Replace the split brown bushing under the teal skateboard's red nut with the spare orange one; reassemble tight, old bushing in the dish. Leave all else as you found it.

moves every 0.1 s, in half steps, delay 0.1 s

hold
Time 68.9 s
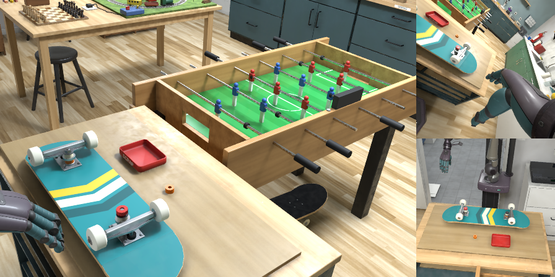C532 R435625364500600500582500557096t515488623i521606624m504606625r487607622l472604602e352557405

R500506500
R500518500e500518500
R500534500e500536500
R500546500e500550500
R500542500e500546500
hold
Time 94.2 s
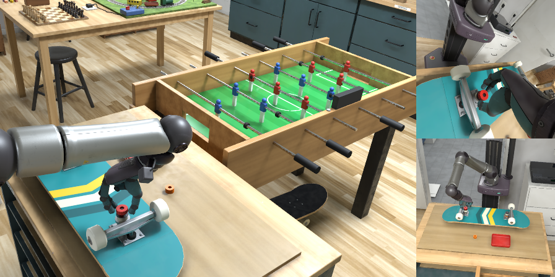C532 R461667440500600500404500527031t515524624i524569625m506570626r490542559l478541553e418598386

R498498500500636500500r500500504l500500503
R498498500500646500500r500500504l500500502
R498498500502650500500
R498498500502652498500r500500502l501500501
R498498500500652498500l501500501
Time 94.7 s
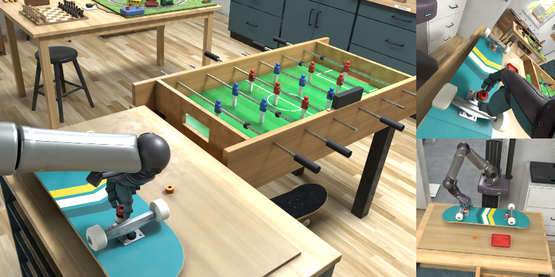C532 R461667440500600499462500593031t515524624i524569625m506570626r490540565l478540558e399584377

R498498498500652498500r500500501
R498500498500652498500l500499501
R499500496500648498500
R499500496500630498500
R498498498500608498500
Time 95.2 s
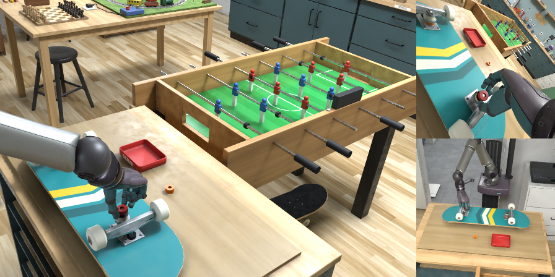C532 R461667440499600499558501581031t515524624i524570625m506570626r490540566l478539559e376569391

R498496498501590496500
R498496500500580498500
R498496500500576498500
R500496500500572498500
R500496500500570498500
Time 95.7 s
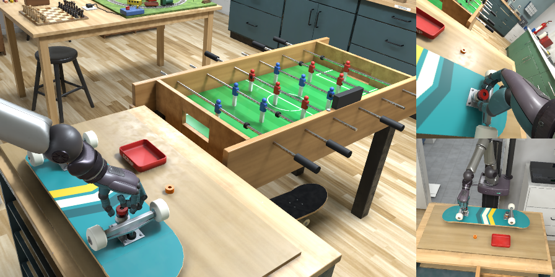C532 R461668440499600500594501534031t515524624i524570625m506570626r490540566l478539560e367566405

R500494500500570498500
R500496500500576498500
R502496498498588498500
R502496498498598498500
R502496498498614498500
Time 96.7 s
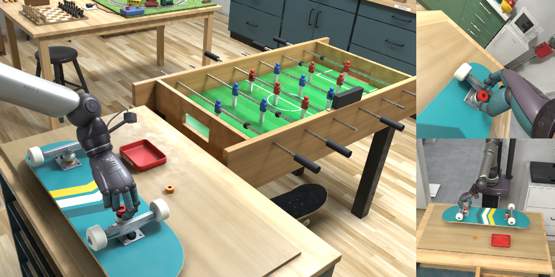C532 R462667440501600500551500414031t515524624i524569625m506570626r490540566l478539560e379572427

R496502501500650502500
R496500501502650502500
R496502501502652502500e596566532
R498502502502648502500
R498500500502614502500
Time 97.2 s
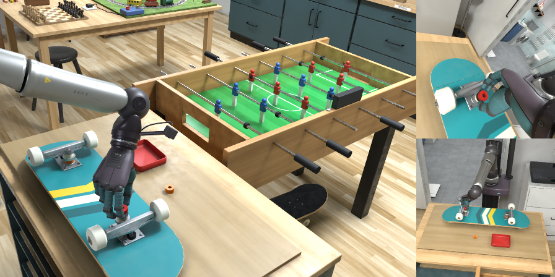C532 R461667440501600499454500411031t515524624i524569625m506570626r490540566l478539560e396584437

R500500500502570502500
hold
hold
hold
hold
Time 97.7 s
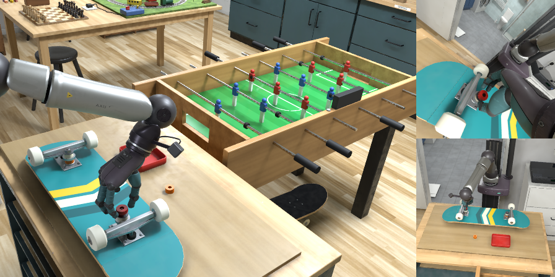C532 R461667440500600499423500436031t515524624i524569625m506570626r490540566l478539560e401587437

R498500498502500500500t500503500i500497500m500496500
Rt500505500i500496500m500495500
Ri500496500m500495500
R498500500500498500500t500504500i500496500m500494500
R498498500500492500500t500504500i500496500m500494500
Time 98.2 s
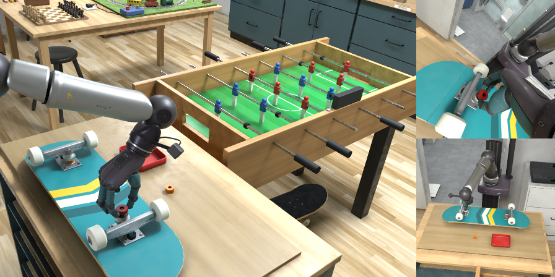C532 R461667440500600500423500437022t515528624i524565625m506565626r490540566l478539560e401587436

R498498500500484500500t500499500i500495500m500494500
R498498498500466500500t500502500i500499500m500498499
R500500500500444500500t501507498i499498499m500497498r500500498l501500499
R500500498500410500500t501512497i499496498m500496497r500500497l501500497
R500498498500384500500t501512497i499495498r500500497
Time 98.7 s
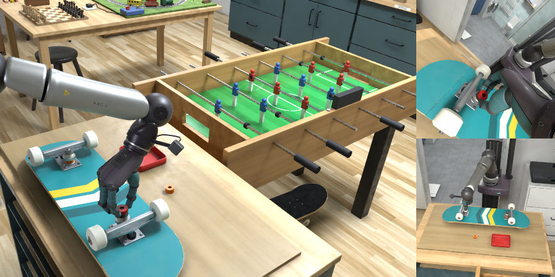C532 R461667440500600500437500422019t515529624i524564626m506562626r490540565l479539559e397585437

R500498498500364500500t500510497i499494498m500495498r500500497l501500497
R500498498500354500500r500500497
R500498498500350500500t500506498i500497499m500497499r500500497l500500498e411438437
R500498498500350500500t501507498r500500497l500500498
R500498498500350500500t501509498i499496499m500496499l500501498
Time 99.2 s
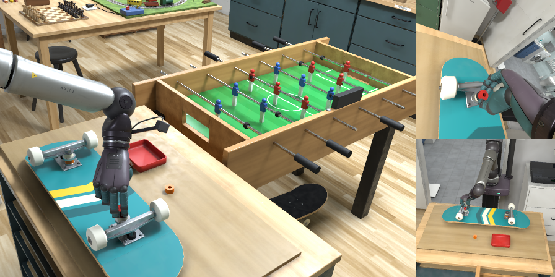C532 R461667440500600500523500403019t515529624i524563625m506561625r490540560l479539555e381573428

R498498500500350498500t501511497r500501497l500501498
R498498500500354498500
R498498500500360498500l500501499
R498498500500378498500r499501499l500501499
R498498500500400498500i500495499
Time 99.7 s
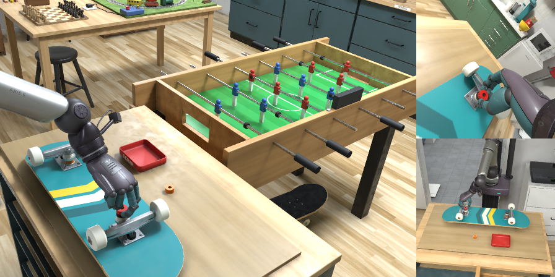C532 R461667440499600500594501465018t516529624i523563625m506561625r491541557l479540552e367566414

R498498500502418498500
R498498500502426498500t499510498m500496498r500502499l500501499
R500500500502430498500t499506499i499496499m500497499
R500500498500432498500t499506499i499495499m501496498
R500500498500432498500t500508498m501495498
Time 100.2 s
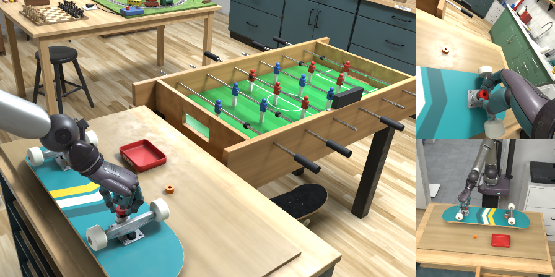C532 R461667440499600500598501519018t515530624i524564625m506562625r490543556l478542551e366566407

R500498498500432500500t500509497
R500498500500430500500i499495498m500495498
R500498500500416500500e548516429
R498498502502400498500
R498498500502380498500
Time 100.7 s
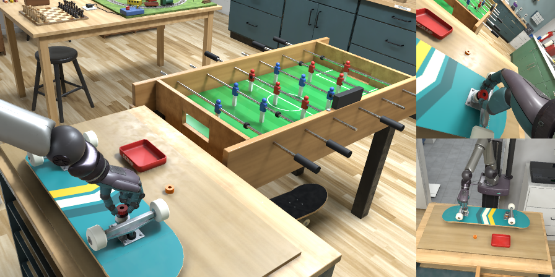C532 R461667440499600499578501563018t515530624i524563625m506562625r490543556l478542551e373568396

R498496500504366499500
R498496500504356501500
R498496500502352500500
R498498498502350500500
R498498498500350500500
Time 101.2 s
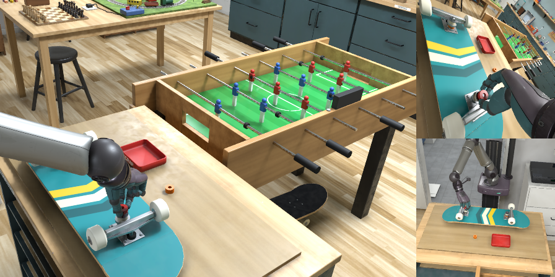C532 R461667440500600500499500600018t514529624i524563625m506561625r490543556l478542551e394580380

R498498498500350500500
R498498498500350500500t501511498
R498498498500350500500
R498498498498350502500
R498498500498374502500
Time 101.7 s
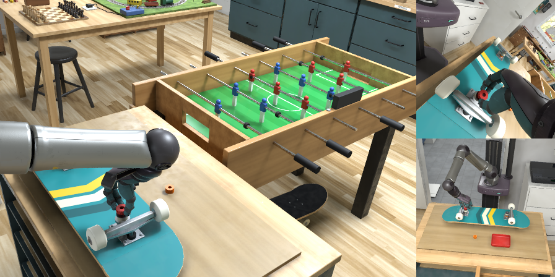C532 R461667440501600501414500552018t515530624i524563625m506562625r490543556l478542551e415596385

R498498500498418502500
Rt500506498i499497499m500497499
hold
hold
hold
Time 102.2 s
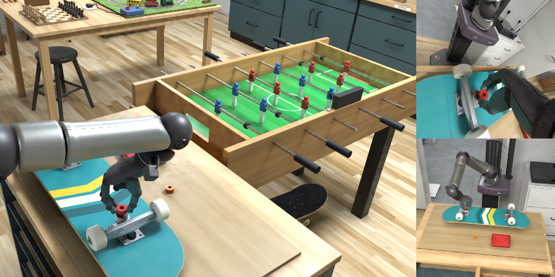C532 R461667440500600501400500509019t515530624i524564625m506562625r490543556l478542551e420599391

hold
Rt500504499i500498499m500498499
Rt500500501i500499500m500499500
R498498498500506500500t500498500i500502500m500502500
R498498498500514500500t500496500i500504500m500505500
R498498498500534500500t500496500i500505500
R498498500500556500500i500502500
R498498500500590500500i500501500m500504500r500499502l500499501
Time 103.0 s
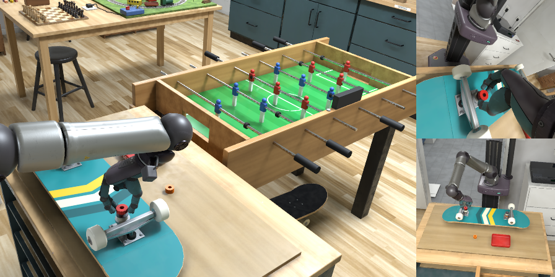C532 R461667440500600500402500518028t515525624i524569625m506567625r490543556l478542551e418598389

R498498500500618500500m500503500r500498506l501498505
R498500500500636500500r500499504l500498504
R498498500500646500500i500501501r500497504l501498504
R498498500500650500500r500498504l501499504
R498498498500652500500
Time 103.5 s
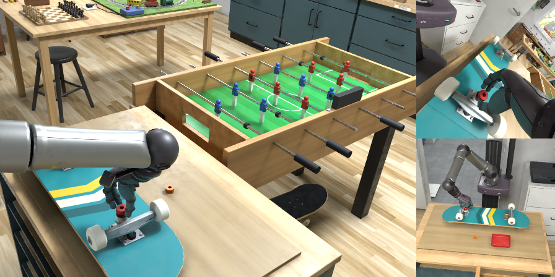C532 R461667440500600499445500583031t515524625i524570625m506570625r490540562l479539556e404586380

R498498498500652498500r500500502l500500503
R500500498500652498500r500500502
R498500498500652498500
R498500498500648498500r500501501
R499498496500628498500
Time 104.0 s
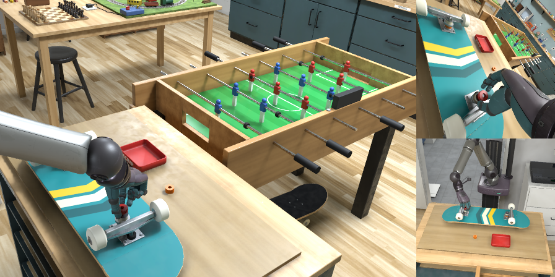C532 R461667440499600499541501591031t515524625i524570626m506570625r490539566l479539560e380571389

R498498498501606496500
R498496498501588496500
R498496500501580496500
R498496500500574498500
R500496500500572498500
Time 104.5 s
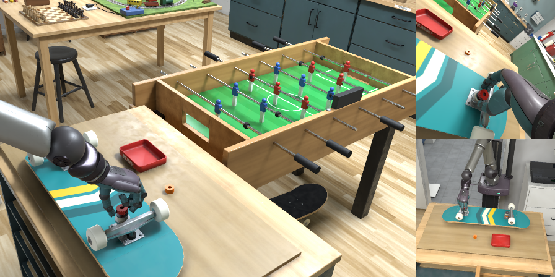C532 R461667440499600500590501544031t515524625i524570626m506570625r490540566l479539560e368566403

R500496500500570498500
R500496500500570498500
R500496500500576498500
R502496498500586498500
R502496498498596498500
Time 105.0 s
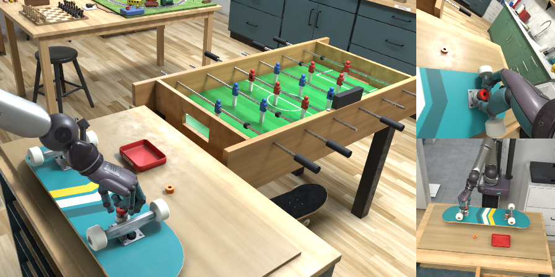C532 R461667440499600500600501498031t515524625i524570626m506570625r490540566l479539560e365566411

R502496498498612498500
R502496498498628498500
R500498498498640498500
R500498500498648498500e582540580
R498500500498650500500
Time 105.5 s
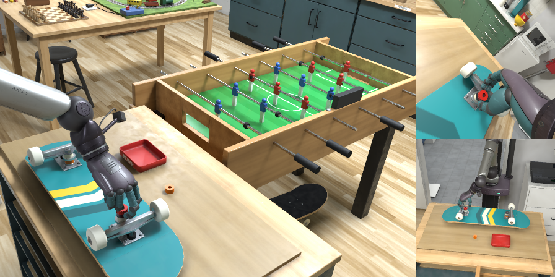C532 R462667440500600501575501434031t515524625i524570626m506570625r490540566l479539560e372568421

R496500499500650500500
R496502499500650502500
R496502501502650502500
R496502501502652502500
R498500502502650502500e590564519
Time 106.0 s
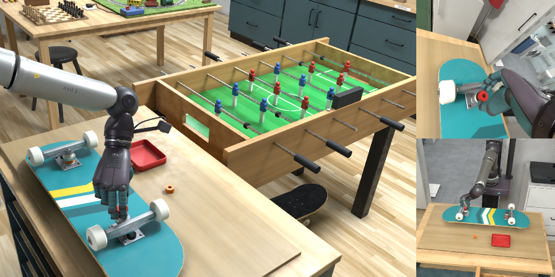C532 R462666440501600500475500403031t515524625i524570626m506570625r490540566l479539560e392581437

R498500502502618502500
R500500500502574502500
hold
hold
hold
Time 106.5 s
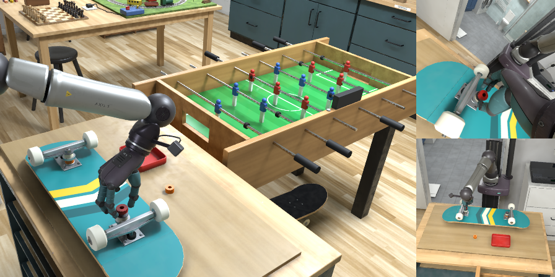C532 R461667440500600499423500436031t515524625i524570626m506570625r490540566l479539560e401587437

hold
Rt500503500i500496500m500497500
Rt500506500i500493500m500495500
Ri500493500m500495500
R498500498502498500500t500505500i500493500m500495500
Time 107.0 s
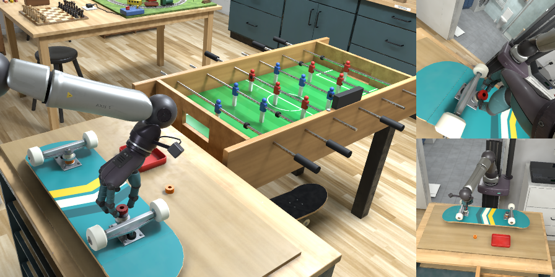C532 R461667440500600500423500437023t515528625i524565626m506566625r490540566l479539560e401587437

R498500498502492500500t500499500i499498499m500495500
R498500500500484500500t500499500i499499499m500497500
R498498500500466500500t501506499i499495499m500499499
R500498500500444500500t501511497i499492498m500498498r500500497l501501498
R498498498500412500500m500496498
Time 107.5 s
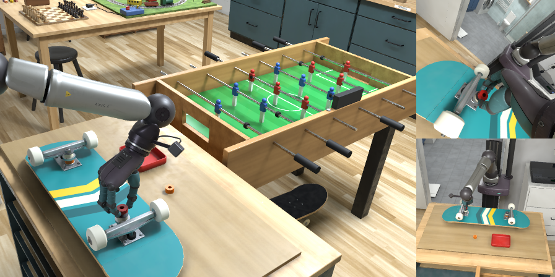C532 R461667440500600500430500429019t515529625i524563626m506563625r490540566l479539560e399586437

R498498498500384500500t500508498r500500497l501500497
R498498498500364498500t500509498i499493498r500500497l500500497
R500498498500354500500t500509498m500497499r500500497
R500498500500350500500t500510498m500497499r500500497l500500498e411438435
R500498500500350500500r500500497l500501498
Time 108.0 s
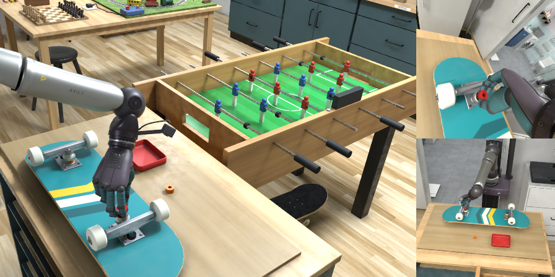C532 R461667440500600501492501400018t515529625i524561626m506562625r490540561l479539555e387578434

R498498500500350498500t501511497l500501498
R498498500500350498500t501512496i499493498m500496498r500501498l500501498
R498498500500354498500t501513496l500501498
R498498500500360498500i498493498r499501498
R498498500500378498500m500496499r499501499l500501499
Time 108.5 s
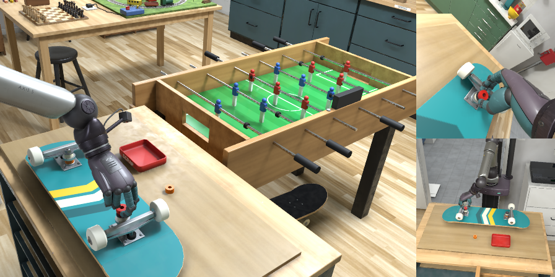C532 R461667440499600500586501448017t515529624i525561626m506562625r490541557l478541552e369567416

R498498498500400498500t501512497
R498498498500418498500r500502499
R498498498500428498500
R498500498502432500500
R500500498502434500500
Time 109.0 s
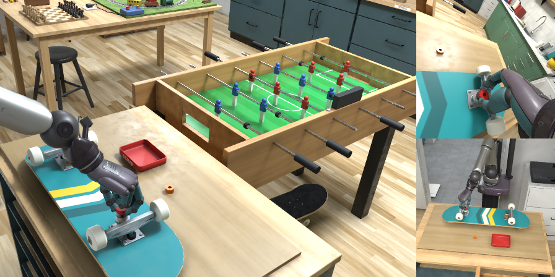C532 R461667440500600499599500511017t515530624i524562626m506563625r490543556l478542551e365566409

R500500498502434500500
R500498498502434500500
R500498498502432500500i498491497
R500498500504418501500e547514435
R500498500504402501500
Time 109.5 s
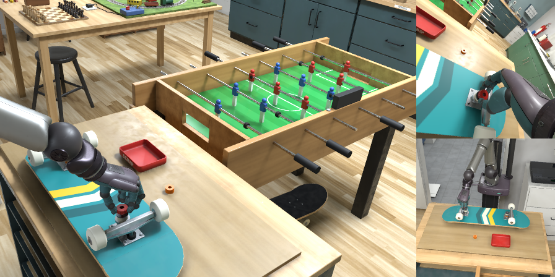C532 R461667440500600498585501553017t516530624i524562626m506563625r490543556l478542551e370567401

R500498500506386503500
R500498500506370503500
R500498500506360503500
R500496500504354503500
R500498498504350503500
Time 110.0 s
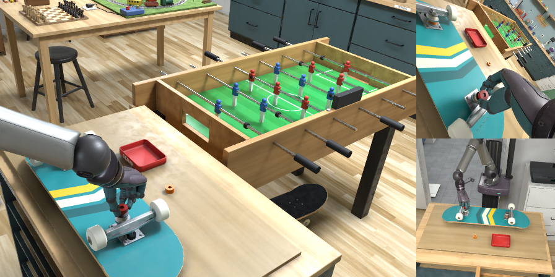C532 R461667440501600498520501598017t515530624i524561626m506562625r490543556l478542551e388575385

R500498498502350502500
R500498498502350502500
R500498498501350504500
R500498498501350504500t499512497m500497499
R500498498499350504500
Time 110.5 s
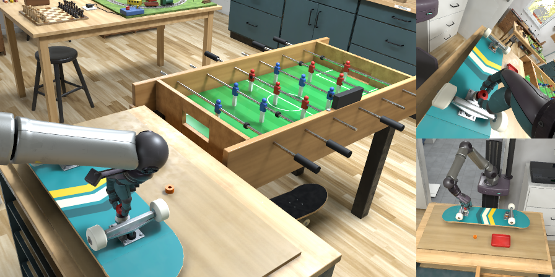C532 R461667440502600500428501569017t516530624i524562626m506562625r490543556l478542551e411591385

R500498498499370504500
R500498500499412504500
hold
hold
R498498500
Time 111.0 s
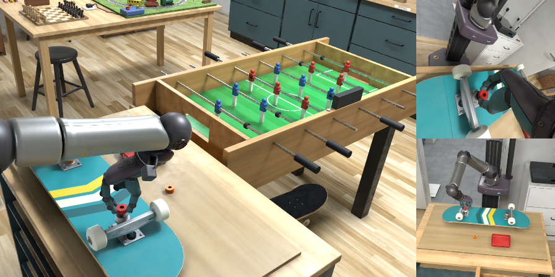C532 R461666440500600501401500510017t515530624i524562626m506563625r490543556l478542551e418597392

hold
hold
Rt499506498i499495498m500498499
R498498500500502500500t500501500i500499500m500499500
R498498500500508500500t500498500i500502500m500502500
R498498500500516500500t500496500i500504500m500504500
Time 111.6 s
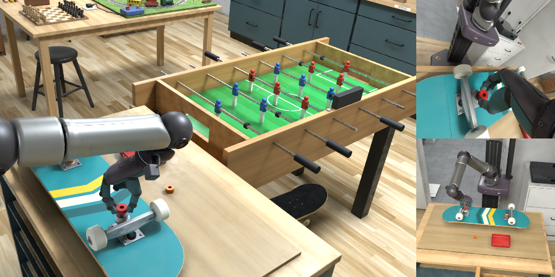C532 R461666440500600500400500509020t515529625i524563626m506564626r490543556l478542551e419598392

R498498500500534500500t500494500i499508500m500507500r500499502l500499501
R498500500500556500500i499507500r500498504l501498503
R498500498500588500500t500498500i500503500m501502500r500497505l501498506
R498498498500616500500r500499506
R498498498500636500500l500500503
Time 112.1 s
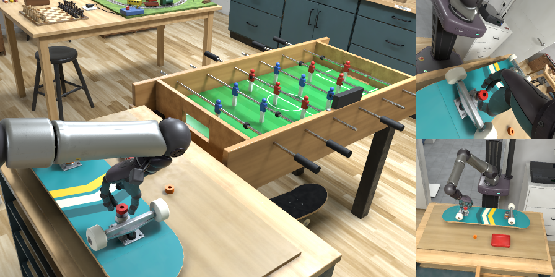C532 R461667440500600500412500548032t515524625i524571626m506570625r490540562l479540557e414594387

R498496500500646500500r500501503l500500502
R498498500500650500500r500500502l500500502
R498498500500652500500
R498498498500652498500r500499501
R498498498500652498500
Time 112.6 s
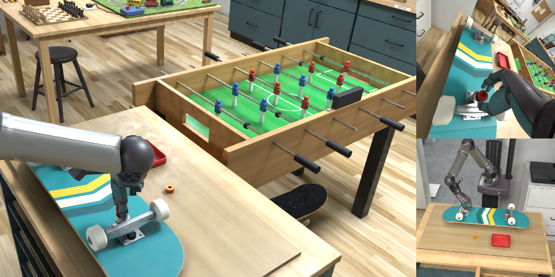C532 R461666440499600499492501600032t515524625i524570626m507570625r490540565l478540559e393578383

R498500498500652498500r500500501
R499500496500648498500
R499500496500630498500
R499498496501608496500
R498496498501588496500
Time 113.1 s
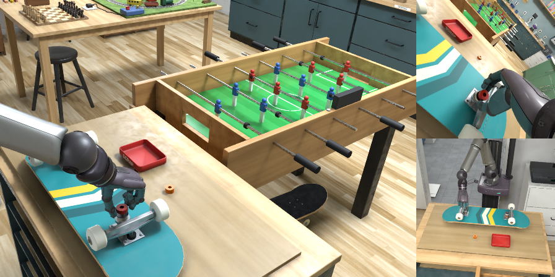C532 R461667440499600499570502571032t515524625i524570626m507570625r490540566l478540559e375569395

R498496500500578498500
R498496500500574498500
R500496502500572498500
R500496500500570498500
R500496500500570498500
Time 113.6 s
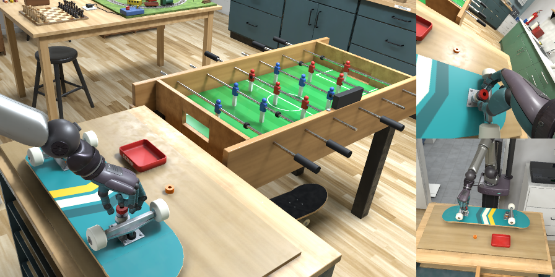C532 R461667440499600500598501522032t515524625i524570626m507570625r490540566l478540559e366566408

R500496498500574498500
R502496498500584498500
R502496498498594498500
R502496498498608498500
R502496498498624498500
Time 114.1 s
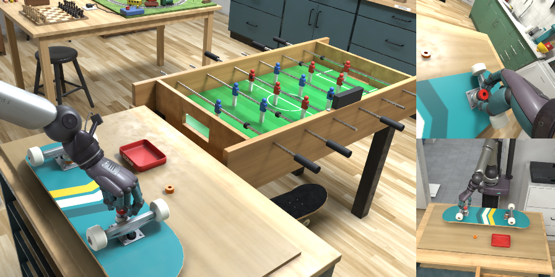C532 R461667440499600500594501466032t515524625i524570626m507570625r490540566l478540559e367567415

R500498498498638498500
R500498500498646498500e582538580
R498500502498650500500
R496500501500652500500
R496502501500652502500
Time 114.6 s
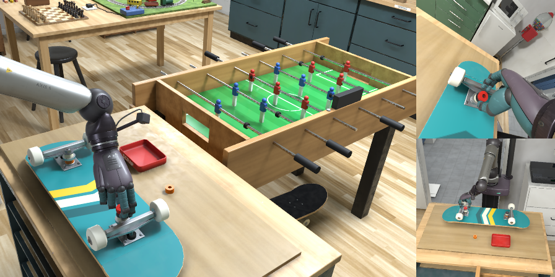C532 R462666440501600500537500407032t515524625i524570626m507570625r490540566l478540559e378571427

R496502501502652502500
R496502501502650502500
R498502502502650502500
R498500500502622502500
R500500500502578502500
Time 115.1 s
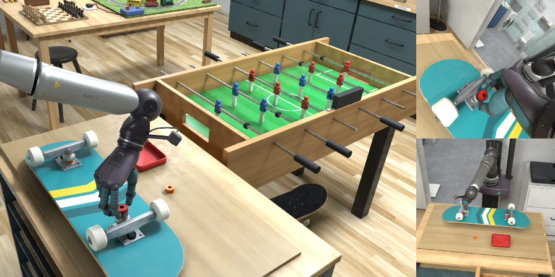C532 R461666440501600499434500425032t515524625i524570626m507570625r490540566l478540559e398586439

hold
hold
hold
R498500500502502500500
hold
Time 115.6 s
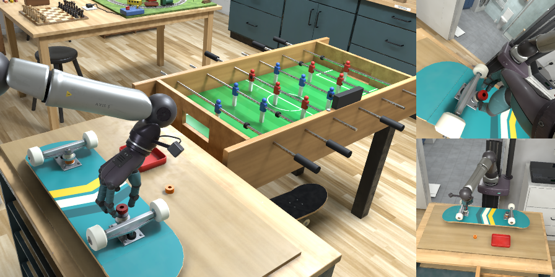C532 R461666440500600500423500436032t515524625i524570626m507570625r490540566l478540559e400588439

hold
Rt500502500i500497500m500498500
Rt500506500i500493500m500495500
Ri500493500m500495500
R498498498500498500500t500505500i500493500m500495500
Rt500505500i500498499m500495500
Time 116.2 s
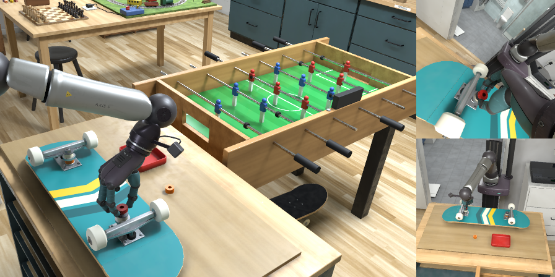C532 R461666440500600500423500437021t515529625i524564626m507565626r490540566l478540559e400587438

R500498498500492500500t500501500i500496499m500499500
R500500498500484500500t500505498i499495498m500498498r500500499
R500500498500466500500t501509497i499493498m500496497r500500497l501500498
R498500498500444500500m500496498e475480494
R498498498500412500500i499495499r500500497l501500497
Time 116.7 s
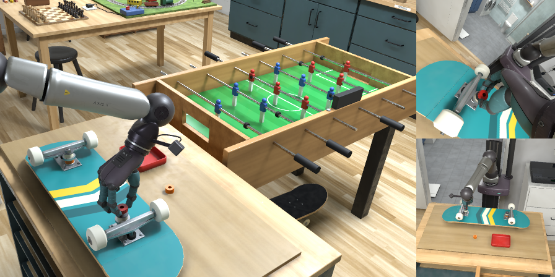C532 R461667440500600500433500426018t515530624i524562625m507564625r490540564l479540558e398586439

R498498498500384500500r500500497
R498498498500364500500r500500497l500500498
R498498498500354500500r500500497l500500498
R500498498500350500500
R500498500500350500500t500509498r500501497l500501498
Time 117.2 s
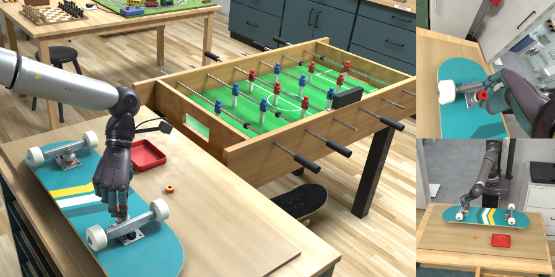C532 R461666440500600501513501401018t515529624i524562626m506563625r490540560l479540554e384575432

R500498500500350500500t500511497i499495499m500496499l500501498
R498498500500350498500t500512497l500501498
R498498500500356498500r499501498l500501498
R496500499500362498500i499495498
R498500500500380498500r500501499
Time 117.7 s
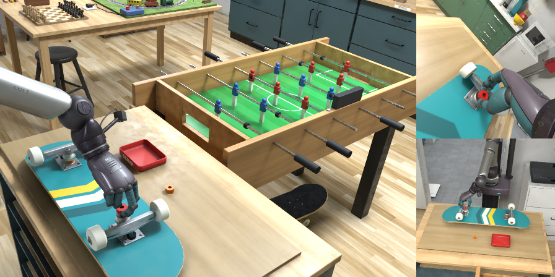C532 R461666440499600500590501456018t515529624i524562626m507563625r490542556l478542551e368567417

R498500498500400498500
R498498498502418498500
R498498498502428498500
R500500498502432500500m499494498r499501500
R500500498502434500500
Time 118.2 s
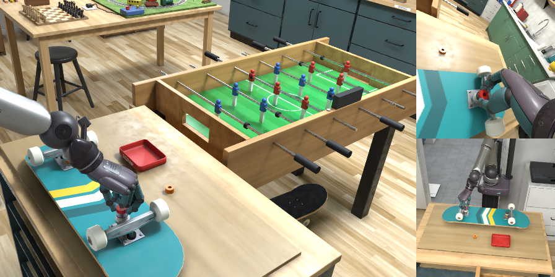C532 R461666440500600499599500515018t515531624i524563626m506564625r490542556l478542551e365566409

R500500498502434500500
R500500498502434500500
R500500498502432500500
R500500500504420501500e547512439
R500498500504404501500
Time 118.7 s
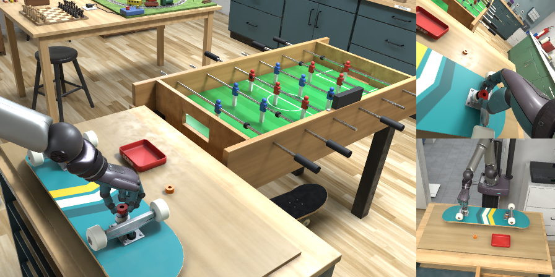C532 R461666440500600498582501557018t516531624i524563626m506564625r490543556l478542551e369567402

R500498500504388501500
R500498500506372501500
R500498500506360503500
R500498500506354503500
R500498498504350503500
